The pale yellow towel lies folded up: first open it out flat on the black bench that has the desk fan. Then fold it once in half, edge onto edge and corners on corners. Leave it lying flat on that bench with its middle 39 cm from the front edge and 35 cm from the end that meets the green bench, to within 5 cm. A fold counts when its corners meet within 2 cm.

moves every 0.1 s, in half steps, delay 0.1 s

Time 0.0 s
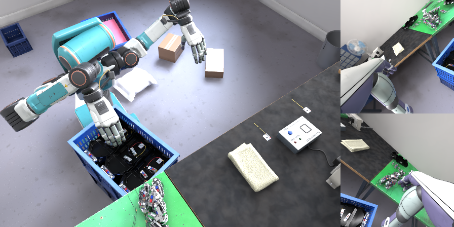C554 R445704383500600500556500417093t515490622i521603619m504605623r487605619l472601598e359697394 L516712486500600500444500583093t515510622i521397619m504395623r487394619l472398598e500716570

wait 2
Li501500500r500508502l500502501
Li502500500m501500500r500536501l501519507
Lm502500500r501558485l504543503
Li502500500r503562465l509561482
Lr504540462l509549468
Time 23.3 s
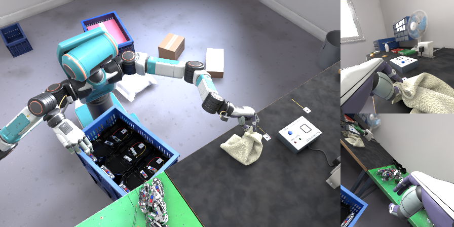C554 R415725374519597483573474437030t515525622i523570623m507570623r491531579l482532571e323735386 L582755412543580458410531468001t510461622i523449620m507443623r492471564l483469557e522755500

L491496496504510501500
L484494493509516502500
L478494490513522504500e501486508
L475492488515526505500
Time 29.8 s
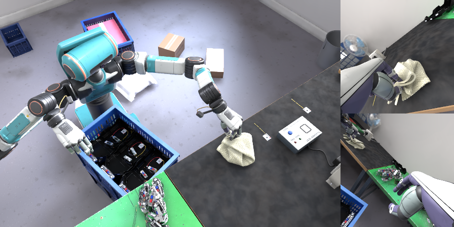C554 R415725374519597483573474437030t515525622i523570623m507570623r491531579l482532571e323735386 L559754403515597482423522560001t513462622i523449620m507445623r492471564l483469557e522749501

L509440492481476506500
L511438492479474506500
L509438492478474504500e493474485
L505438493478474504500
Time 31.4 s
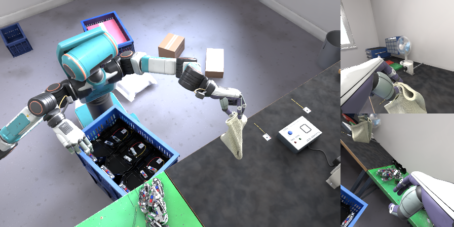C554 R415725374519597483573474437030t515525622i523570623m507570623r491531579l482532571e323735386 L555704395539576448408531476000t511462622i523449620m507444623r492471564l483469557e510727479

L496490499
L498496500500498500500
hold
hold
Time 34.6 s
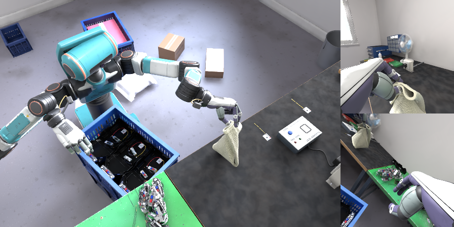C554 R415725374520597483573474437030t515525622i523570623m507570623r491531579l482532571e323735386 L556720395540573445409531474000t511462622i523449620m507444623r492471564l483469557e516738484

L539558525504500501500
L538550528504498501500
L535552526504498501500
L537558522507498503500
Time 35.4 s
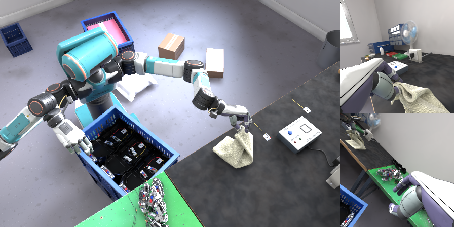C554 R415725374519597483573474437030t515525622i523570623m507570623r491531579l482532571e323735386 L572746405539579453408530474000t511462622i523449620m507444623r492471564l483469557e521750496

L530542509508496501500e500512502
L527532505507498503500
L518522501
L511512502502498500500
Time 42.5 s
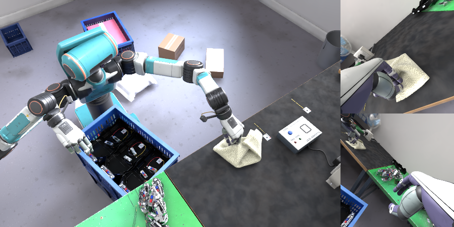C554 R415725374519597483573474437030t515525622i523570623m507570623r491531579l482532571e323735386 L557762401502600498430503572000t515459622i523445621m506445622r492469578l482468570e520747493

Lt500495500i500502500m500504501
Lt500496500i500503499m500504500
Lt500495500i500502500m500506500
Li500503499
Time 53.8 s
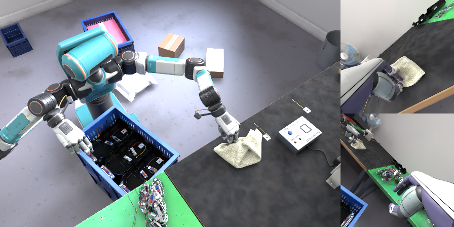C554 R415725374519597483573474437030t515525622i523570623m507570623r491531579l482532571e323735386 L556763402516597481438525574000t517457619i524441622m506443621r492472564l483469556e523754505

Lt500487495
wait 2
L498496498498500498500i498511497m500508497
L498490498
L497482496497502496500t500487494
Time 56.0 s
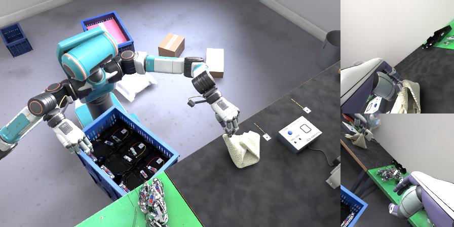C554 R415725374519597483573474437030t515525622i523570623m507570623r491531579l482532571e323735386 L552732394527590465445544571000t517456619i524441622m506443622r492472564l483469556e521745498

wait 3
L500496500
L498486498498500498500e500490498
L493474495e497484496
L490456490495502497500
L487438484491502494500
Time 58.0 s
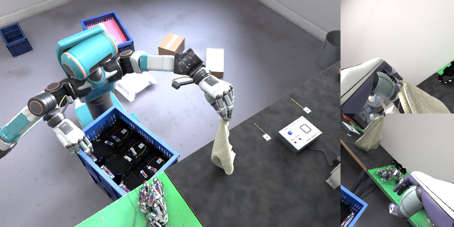C554 R415725374519597483573474437030t515525622i523570623m507570623r491531579l482532571e322735386 L538680379541572444458569558000t517456619i524441622m506443622r492472564l483469556e507719478

L477438486489502494500
L475442486489504494500
L477446488491502494500
L479452487491502494500
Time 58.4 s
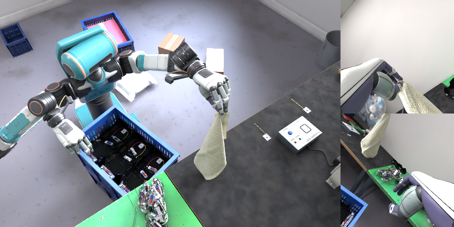C554 R415725374519597483573474437030t515525622i523570623m507570623r491531579l482532571e322735386 L533667375543566438462575554000t517456619i524441622m506443622r492472564l483469556e500713474

L484462491493502495500
L491476496495502497500
hold
hold
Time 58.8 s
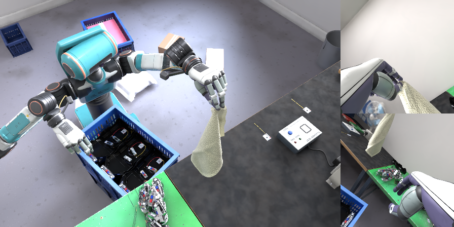C554 R415725374519597483573474437030t515525622i523570623m507570623r491531579l482532571e322735386 L530660373544562435466579551000t517456619i524441622m506443622r492472564l483469556e497710472

L498498500
hold
hold
L500498502
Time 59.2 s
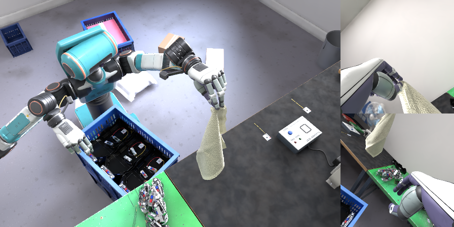C554 R415725374519597483573474437030t515525622i523570623m507570623r491531579l482532571e322735386 L530660373544562434466579551000t517456619i524441622m506443622r492472564l483469556e497710472

hold
hold
hold
hold
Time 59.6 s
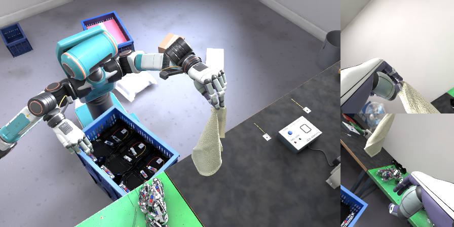C554 R415725374519597483573474437030t515525622i523570623m507570623r491531579l482532571e322735386 L530660373544562434466579551000t517456619i524441622m506443622r492472564l483469556e497710472

hold
hold
hold
hold
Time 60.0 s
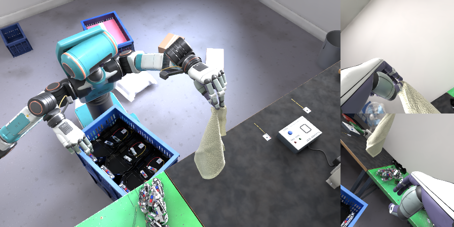C554 R415725374519597483573474437030t515525622i523570623m507570623r491531579l482532571e322735386 L530660373544562434466579551000t517456619i524441622m506443622r492472564l483469556e497710472

hold
hold
hold
hold
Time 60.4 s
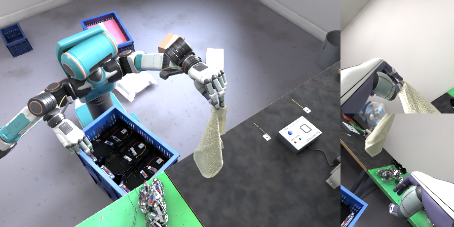C554 R415725374519597483573474437030t515525622i523570623m507570623r491531579l482532571e322735386 L530660373544562434466579551000t517456619i524441622m506443622r492472564l483469556e497710472

hold
hold
hold
hold
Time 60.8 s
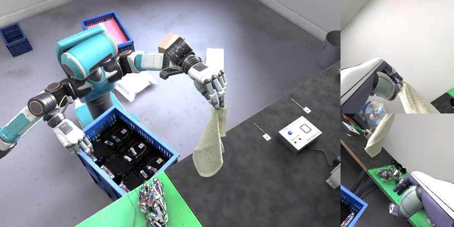C554 R415725374519597483573474437030t515525622i523570623m507570623r491531579l482532571e322735386 L530660373544562434466579551000t517456619i524441622m506443622r492472564l483469556e497710472

hold
hold
hold
hold
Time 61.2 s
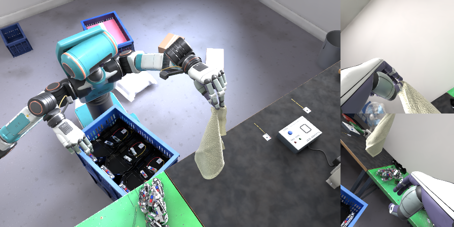C554 R415725374519597483573474437030t515525622i523570623m507570623r491531579l482532571e322735386 L530660373544562434466579551000t517456619i524441622m506443622r492472564l483469556e497710472

hold
hold
hold
hold
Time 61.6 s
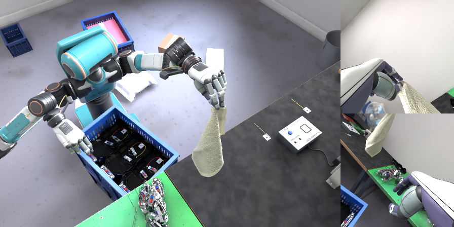C554 R415725374519597483573474437030t515525622i523570623m507570623r491531579l482532571e322735386 L530660373544562434466579551000t517456619i524441622m506443622r492472564l483469556e497710472

hold
hold
hold
hold
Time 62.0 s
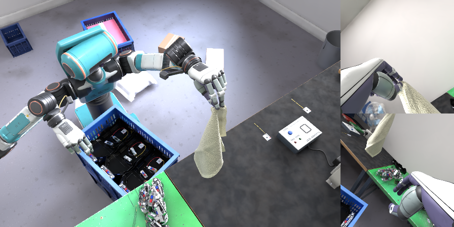C554 R415725374519597483573474437030t515525622i523570623m507570623r491531579l482532571e322735386 L530660373544562434466579551000t517456619i524441622m506443622r492472564l483469556e497710472

hold
hold
hold
hold
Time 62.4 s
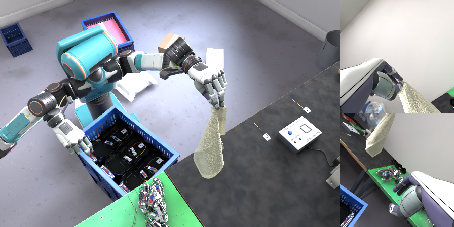C554 R415725374519597483573474437030t515525622i523570623m507570623r491531579l482532571e322735386 L530660373544562434466579551000t517456619i524441622m506443622r492472564l483469556e497710472

hold
hold
hold
hold
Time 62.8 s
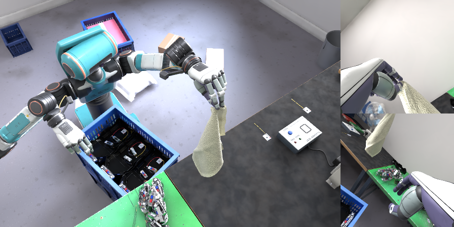C554 R415725374519597483573474437030t515525622i523570623m507570623r491531579l482532571e322735386 L530660373544562434466579551000t517456619i524441622m506443622r492472564l483469556e497710472

hold
hold
hold
hold
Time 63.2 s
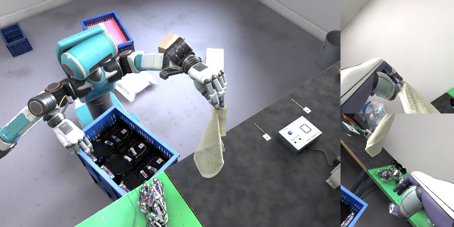C554 R415725374519597483573474437030t515525622i523570623m507570623r491531579l482532571e322735386 L530660373544562434466579551000t517456619i524441622m506443622r492472564l483469556e497710472

hold
hold
hold
hold
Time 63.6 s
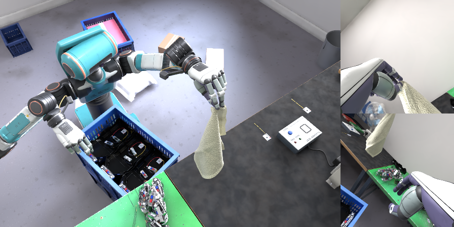C554 R415725374519597483573474437030t515525622i523570623m507570623r491531579l482532571e322735386 L530660373544562434466579551000t517456619i524441622m506443622r492472564l483469556e497710472

hold
hold
hold
hold
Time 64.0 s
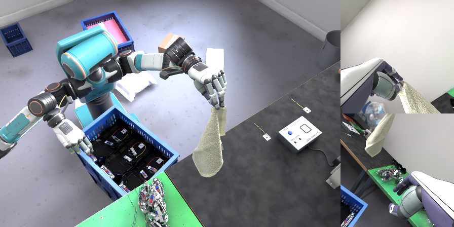C554 R415725374519597483573474437030t515525622i523570623m507570623r491531579l482532571e322735386 L530660373544562434466579551000t517456619i524441622m506443622r492472564l483469556e497710472

hold
hold
hold
hold
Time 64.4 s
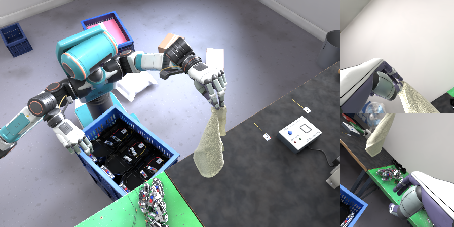C554 R415725374519597483573474437030t515525622i523570623m507570623r491531579l482532571e322735386 L530660373544562434466579551000t517456619i524441622m506443622r492472564l483469556e497710472

hold
hold
hold
hold
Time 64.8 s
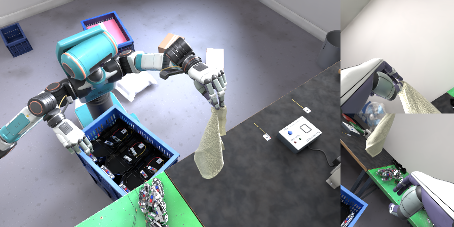C554 R415725374519597483573474437030t515525622i523570623m507570623r491531579l482532571e322735386 L530660373544562434466579551000t517456619i524441622m506443622r492472564l483469556e497710472

hold
hold
hold
hold
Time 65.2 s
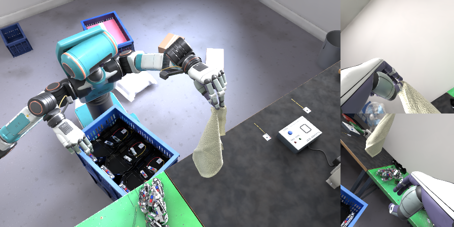C554 R415725374519597483573474437030t515525622i523570623m507570623r491531579l482532571e322735386 L530660373544562434466579551000t517456619i524441622m506443622r492472564l483469556e497710472

hold
hold
hold
hold
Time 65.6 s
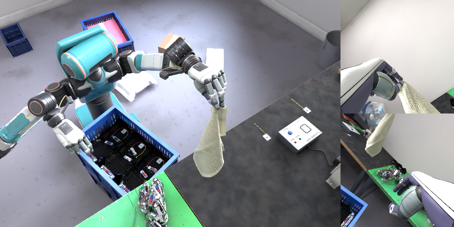C554 R415725374519597483573474437030t515525622i523570623m507570623r491531579l482532571e322735386 L530660373544562434466579551000t517456619i524441622m506443622r492472564l483469556e497710472

hold
hold
hold
hold
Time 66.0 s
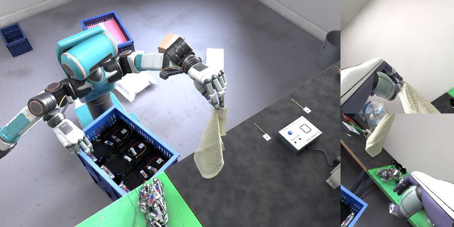C554 R415725374519597483573474437030t515525622i523570623m507570623r491531579l482532571e322735386 L530660373544562434466579551000t517456619i524441622m506443622r492472564l483469556e497710472

hold
L498498502498496502500
L496498503497492507500
L494498503494486513500
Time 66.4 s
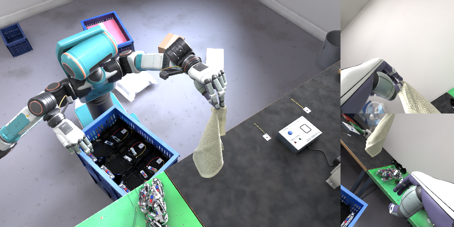C554 R415725374519597483573474437030t515525622i523570623m507570623r491531579l482532571e322735386 L530660373544562435463579550000t517456619i524441622m506443622r492472564l483469556e497710472

L495500505491480520500
L493502505492476522500
L493502505492474522500
L491500504490474522500
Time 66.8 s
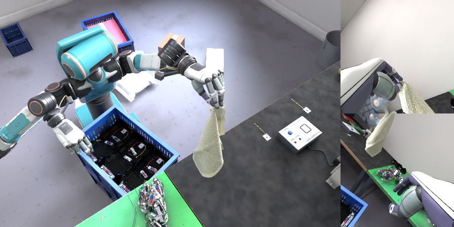C554 R415725374519597483573474437030t515525622i523570623m507570623r491531579l482532571e322735386 L529660374545565438445574538000t516456619i524441622m506443622r492472564l483469556e493708469

L493498505490474524500
L493500505490474522500
L493500505487474521500
L495502505485476519500
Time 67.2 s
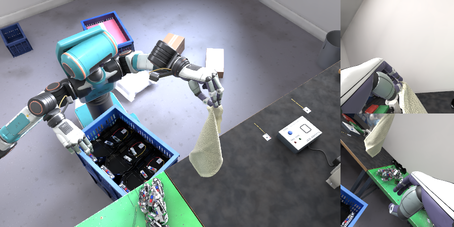C554 R415725374519597483573474437030t515525622i523570623m507570623r491531579l482532571e322735386 L528661375545568442427565519000t516456619i524441622m506443622r492472564l483469556e485704465

L493500505482476515500
L495502505478476514500
L493502505476478513500
L495502505476478513500
